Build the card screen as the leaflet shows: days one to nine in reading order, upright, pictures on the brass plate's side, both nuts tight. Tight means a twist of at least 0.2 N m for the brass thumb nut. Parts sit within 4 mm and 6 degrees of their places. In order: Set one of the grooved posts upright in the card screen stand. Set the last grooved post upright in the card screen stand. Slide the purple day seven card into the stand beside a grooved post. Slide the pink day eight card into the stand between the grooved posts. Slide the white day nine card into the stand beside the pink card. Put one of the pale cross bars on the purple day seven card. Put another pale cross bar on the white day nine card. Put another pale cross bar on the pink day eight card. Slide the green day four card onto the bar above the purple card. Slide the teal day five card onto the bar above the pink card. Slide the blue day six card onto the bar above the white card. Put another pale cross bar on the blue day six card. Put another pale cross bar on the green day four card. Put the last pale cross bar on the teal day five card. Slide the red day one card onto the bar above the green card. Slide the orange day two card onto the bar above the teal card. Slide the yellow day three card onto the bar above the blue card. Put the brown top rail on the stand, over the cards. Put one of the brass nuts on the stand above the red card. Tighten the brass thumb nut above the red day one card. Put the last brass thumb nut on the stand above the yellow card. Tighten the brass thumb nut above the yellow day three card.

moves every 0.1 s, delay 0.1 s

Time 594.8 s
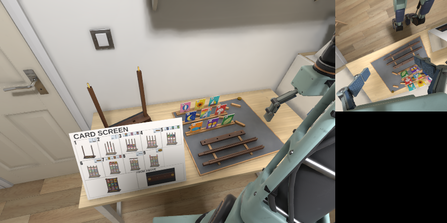C546 R600607341499600500400499495138e546508278

hold
R500497500
R500491500e500491500
R500483500e500482500
R500478500e500478500
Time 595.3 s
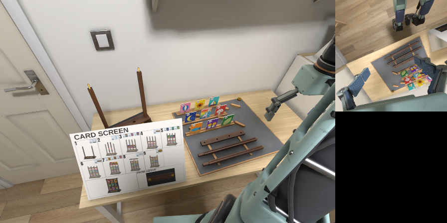C546 R600606341500600500400499495138e546509278

R500474500e499479499
R500475500e499479499
R500479500e500479500
R500481500e501479501
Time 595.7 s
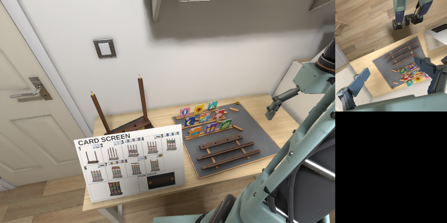C546 R600605341500600500400500495138e546509277

R500480500e500479500
R500482500e501479501
R500490500e501484502
hold
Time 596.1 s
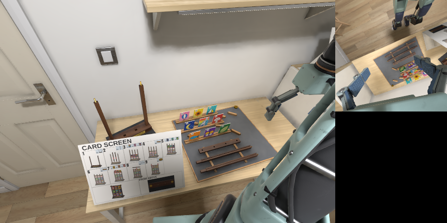C546 R600606341500600500400500495138e546509278

hold
hold
hold
hold
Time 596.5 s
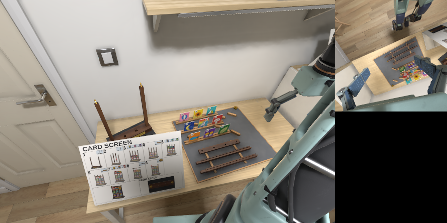C546 R600607341499600500400499495138e546508278

B504498504
B515493514
B529487526
B541482536
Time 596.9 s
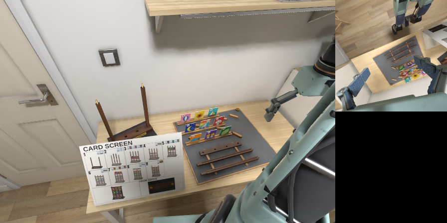C546 R600606341500600500400500495138e546508277

B545481539
B540482536
B528487526
B512494512
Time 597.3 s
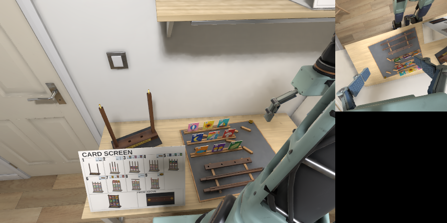C546 R600607341499600499400499495138e546508277

hold
hold
hold
hold
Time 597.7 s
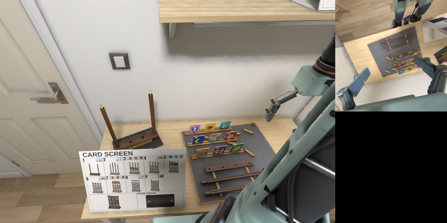C546 R600607341500600500400499495138e546508278

hold
hold
R493509503500502500460
R484519506500505500460
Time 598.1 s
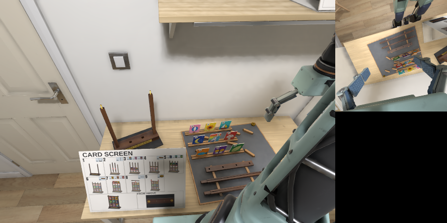C546 R600607341500600500400500495138e546508278

R472525510500508500460
R463527513500509500460
R458527514500509500460
R457527513500510500472
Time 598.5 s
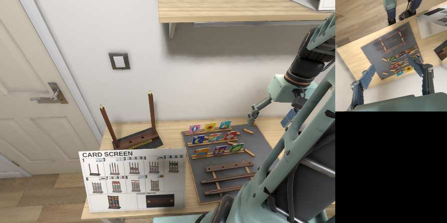C546 R586618346500600499400500507101e545508280

R456526513501510500500
R456526513501510500500
R456525513501510501500
R456525513500510501500
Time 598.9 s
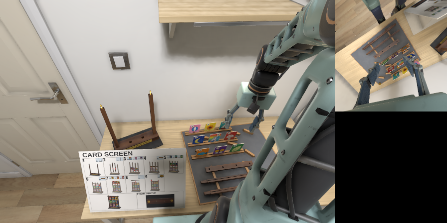C546 R567630351500600499403500523080e542509284

R456525512500510501500
R454525512501510501500
R454524512501510501500
R455524511500510500500
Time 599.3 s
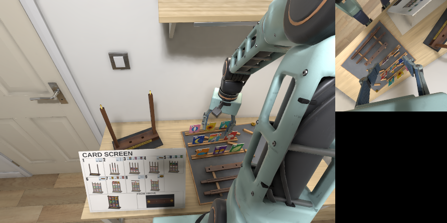C546 R547641357500600500407500537080e540511292

R455524511500510500500
R454524511501510501500
R454523511501510501500
R454523510501510501500
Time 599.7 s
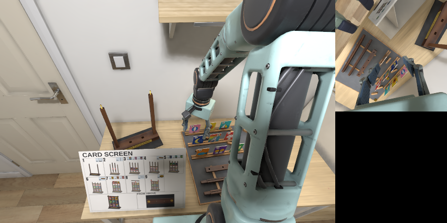C546 R528652361500600499414501551080e534515302

R453524510501510501500
R454524510500510501500
R454524510500510501500
R454524510501510500500
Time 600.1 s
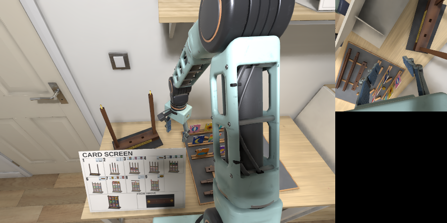C546 R508662366500600499423501564080e523522313

R454524510501510500500
R453524510500510501500
R455524512500510501500
R457524513501510501500
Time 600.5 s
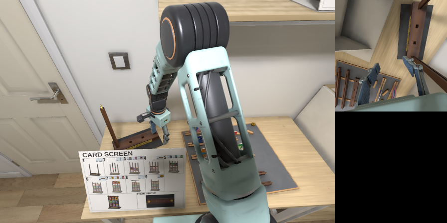C546 R488673370500600499434501575080e509532321

R455525516501510501500e472529514
R458525518501510500500e473532513
R463524521501509500500
R468522522501509501500
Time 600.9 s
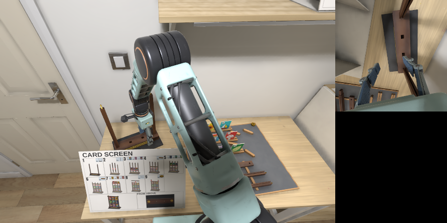C546 R469684377501600499446501584080e496545327

R475518521501508501500
R482515519501506501500
R489510516501504501500
R494506511
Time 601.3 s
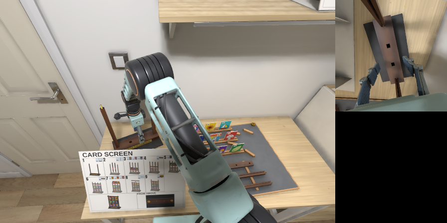C546 R459692387500600499456501590080e488561332

R497502506501501500500
R499501502
hold
hold
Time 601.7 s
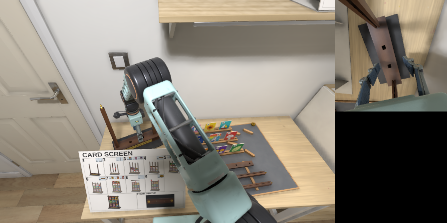C546 R458693389500600500457500590080e487562332

hold
R505508496
R509517493499501500500
R507522495
R503522498
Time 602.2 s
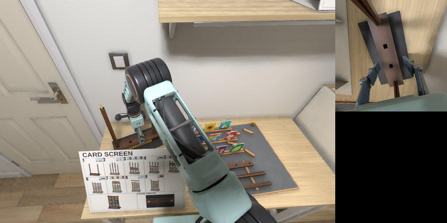C546 R460696387500600500457500590080e488563333

R501518500
R500512500
R500506500
R500502500
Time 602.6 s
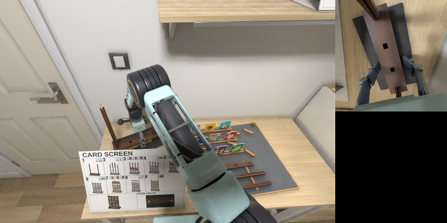C546 R460704386500600499457501590080e487569335

hold
hold
R500500500500500500460
R500500500500500500460
R500500500500500500460
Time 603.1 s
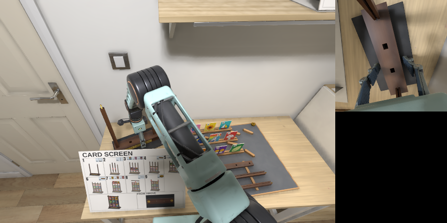C546 R460704386500600499457501590079e487569335

R500500500500500500460
R500500500500500500460
R500500500500500500490
R500500500500500500490
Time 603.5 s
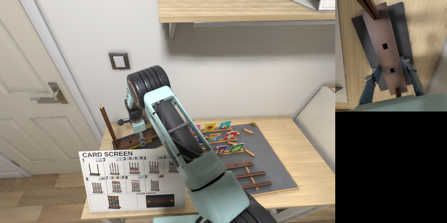C546 R460704387500600499457501590060e487569335

R500500500500500500490
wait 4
R496499498
R491497497
R484497495
R477497492500500500500
R471497491
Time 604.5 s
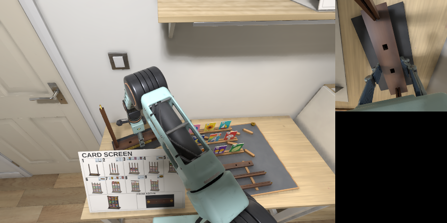C546 R459704386503600499457502590060e485569333

R471497491
R476497493
R484497496
R491497498
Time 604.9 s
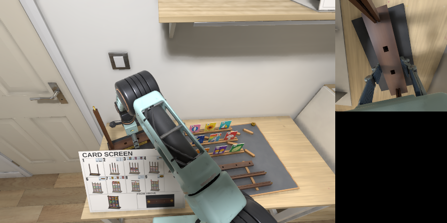C546 R452704383503600500458502591060e480571331

R494497499
R495497499
hold
hold
hold
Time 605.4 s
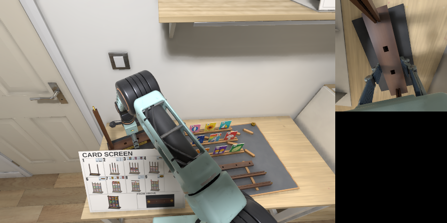C546 R452704383502600500457501590060e481571331

hold
R489497498
R484497496
R480497495
R481497495
R491497498
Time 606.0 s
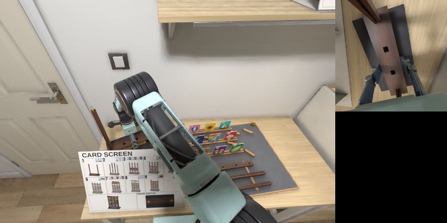C546 R449704382503600499457502590060e479572330

R499497500
R500497501
hold
hold
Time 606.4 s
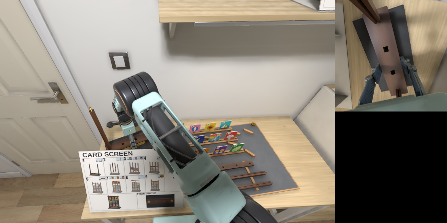C546 R449704382502600499457501590060e480571330

hold
hold
hold
R500497501501500501520
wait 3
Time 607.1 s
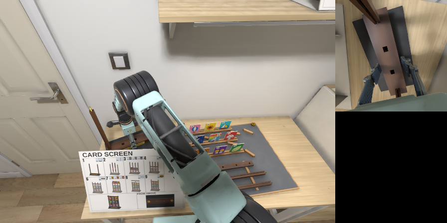C546 R448703383501600500457500590070e480570330

hold
hold
hold
hold
R500487500499500500460
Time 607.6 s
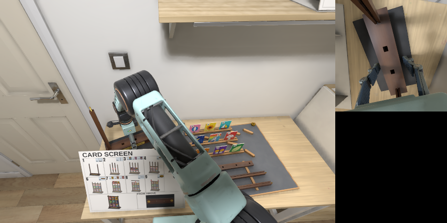C546 R449703383501600500457500590080e480570330

R502473498500500500460
R512466490500500500460
R523468481500500500460
R536476477499500501464
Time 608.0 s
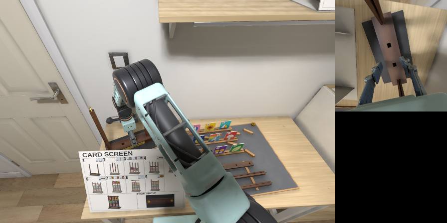C546 R452692380500600500457500590054e482561328

R545486475498501502500
R550492476497502505500
R550495479497502507500e553475509
R552497481497502508500e560482512
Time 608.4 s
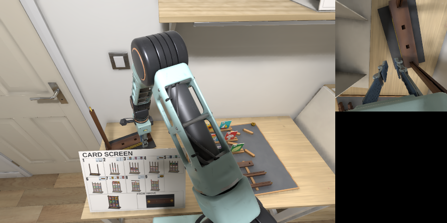C546 R472686370494600498459499591025e495545326

R553498482497503509500e563486510
R553498483496503509500
R553498484496502509500
R555499483497503509500
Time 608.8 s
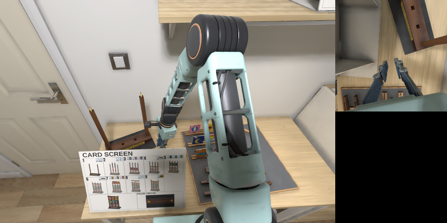C546 R494685362481598495463498593025e522538330

R555499483497503509500
R553499484497502509500
R554500484496503509500
R555501484496503508500
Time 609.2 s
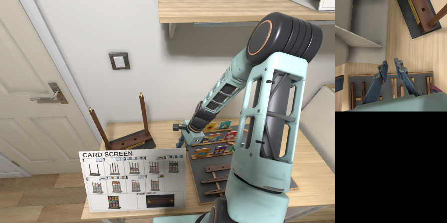C546 R517685354468594492467496594025e552538328

R554501485497503508500
R554501486497503509500e553514476
R555502486497503509500e549517476
R554504487497503508500e542518478
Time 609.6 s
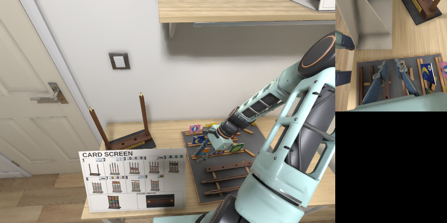C546 R544685347453588490473496596025e582544316

R555505488497503508500
R555506489497502509500
R555507490497502509500
R554506490497503508500
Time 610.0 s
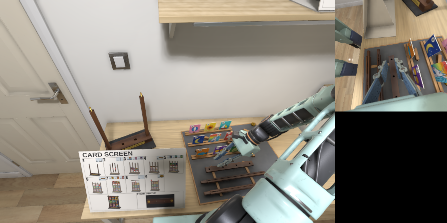C546 R565687343442581489476497597025e594552310

R554506491497503508500
R556506491497503508500
R554507492497503508500
R551507492498503508500
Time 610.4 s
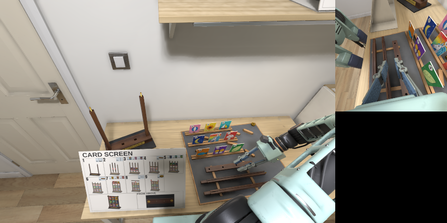C546 R592690339431571488481498598025e607571304

R548508493498502508500
R542507494498502506500
R533507496498502505500
R523505498499502503500
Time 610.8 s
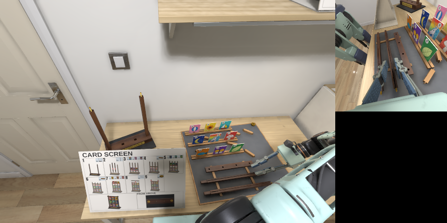C546 R608692336424564488484499599025e612586302

R514504499499501502500
R507501500
hold
hold
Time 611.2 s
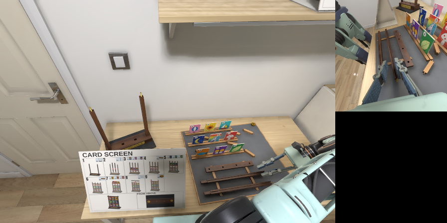C546 R614693335422561489486500599025e612597302

hold
hold
R497509501
R495518502
R495522502
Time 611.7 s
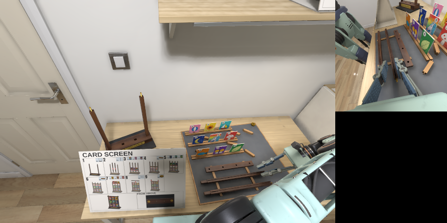C546 R614694336422562489485500599025e612598302

R497520501
R499516500
R500511500
hold
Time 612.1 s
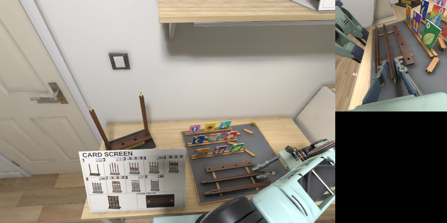C546 R612703336422561488485500599025e611606303

R500501501
hold
hold
R500500500500500500475
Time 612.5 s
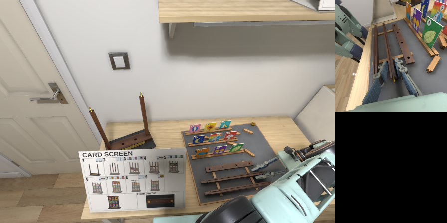C546 R612704336422562488485500599025e611607303

hold
hold
hold
hold
